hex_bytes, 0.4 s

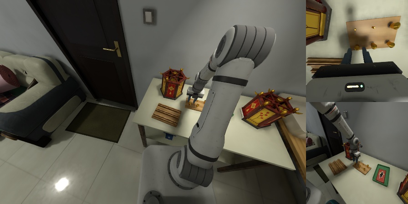R 304 629 506, 0 100 1, 95 0 -31, 32. Base. Camera 706, 0 79 62, 100 0 0

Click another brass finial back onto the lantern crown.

804801946800800800B46800800800
